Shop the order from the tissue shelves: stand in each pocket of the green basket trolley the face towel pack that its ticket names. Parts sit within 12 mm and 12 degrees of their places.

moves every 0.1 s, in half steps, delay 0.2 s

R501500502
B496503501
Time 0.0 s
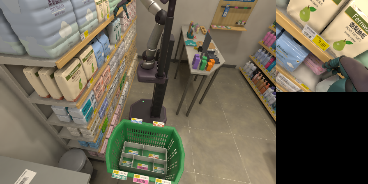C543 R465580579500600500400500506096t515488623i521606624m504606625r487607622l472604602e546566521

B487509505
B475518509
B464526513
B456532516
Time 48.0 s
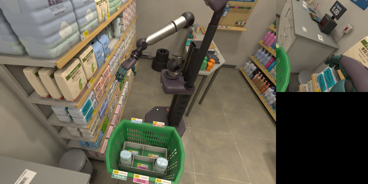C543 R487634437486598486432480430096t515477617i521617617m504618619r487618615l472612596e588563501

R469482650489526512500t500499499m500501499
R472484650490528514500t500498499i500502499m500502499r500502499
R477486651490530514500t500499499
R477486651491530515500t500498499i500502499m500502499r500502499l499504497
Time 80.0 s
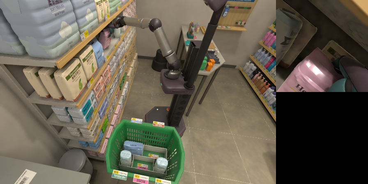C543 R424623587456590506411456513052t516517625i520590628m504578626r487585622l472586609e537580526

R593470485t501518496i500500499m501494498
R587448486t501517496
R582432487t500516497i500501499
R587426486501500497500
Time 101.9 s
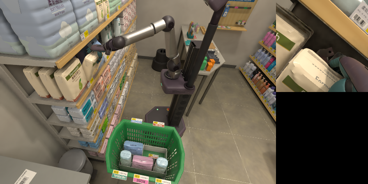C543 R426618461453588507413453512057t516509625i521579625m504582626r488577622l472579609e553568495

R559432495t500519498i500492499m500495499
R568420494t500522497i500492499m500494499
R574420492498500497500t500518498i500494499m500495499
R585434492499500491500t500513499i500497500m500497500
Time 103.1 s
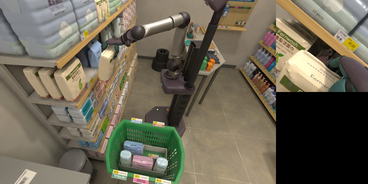C543 R459605450459591503409459506057t517508625i521579625m503581626r488576622l472578609e579562499

R573588400497460517500t499520498i500494499m501495499
R582590406497456514500t500525497i500491499m501494499
R589590413498454511500t499520498i500494499m500496499
R596590423497452509500t498514499i500496500m500497499
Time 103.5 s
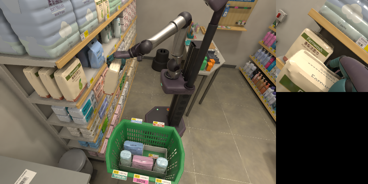C543 R470621431450586492415450487054t517510624i521577625m504580626r488576622l472578609e580562499

R602590433497450507500t498510499i500498500m500498499
R610588442498448501500t498509500i500498500m500499500
R617586452500446500500t498508500i500498500
R620582460501446497500i500498500
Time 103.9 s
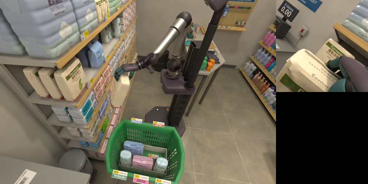C543 R483633419449584480422445469053t517511625i521578625m504580625r488576622l472578609e580562499

R621580466502446496500t498509499
R618576466505446492500t499514498i500496499m500497499
R615570460506446491500t499519498i500494499m500496499
R609562450509446492500t499520498i500493499
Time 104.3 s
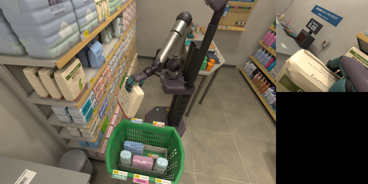C543 R501647411457584467434446448057t517508625i521579626m504581626r488576622l472577609e580562499

R603556442509446492500t499515499i500496500
R597548432512446492500t498512499i500497500m501498500
R592542425512448492500t498509500i500498500
R586534415514448493500t498508500i500498500m500499500
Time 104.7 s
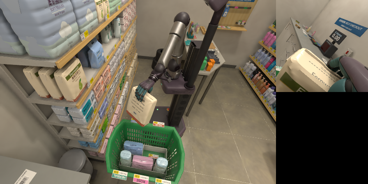C543 R521659402474588460452452426053t517511625i521578625m503580625r488576622l472577609e573563496

R580530407516448495500
R572526398517450493500t499509500i500498500
R569528393520450494500t499511499
R563544392524454496500t499516498i500495499m501497499
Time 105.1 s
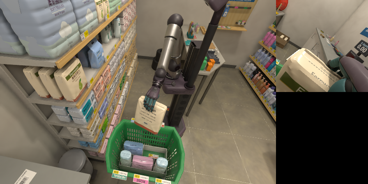C543 R533665390487591462471459413057t517508625i521579626m504581626r488576622l472577609e563565492

R559566397528458496500t499521498i500492499m501495499
R550594412532468498500t499518498i500493499m500496499
R540618433533480500500t499513499i500496500
R528628458532492501500t498510499i500497500m500498500
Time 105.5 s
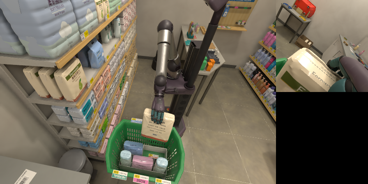C543 R543672373498596472493472404053t517511625i521578625m504580625r488576622l472577609e547572481

R518628476527500501500t498508499i500498500m500499500
R510608489523504502500i500498500
R504586495517504501500t498508500i500498500
R502552499t498508500i500498500
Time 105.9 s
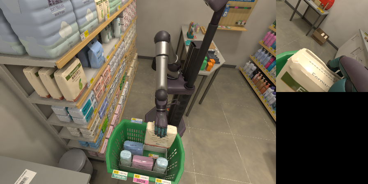C543 R549694365501600491501491400055t517510625i521579625m504581626r488576622l472577609e544583458

R501524502506502501500
hold
R502498503t499513499i500496499
Rt499517498i500494499m501496499
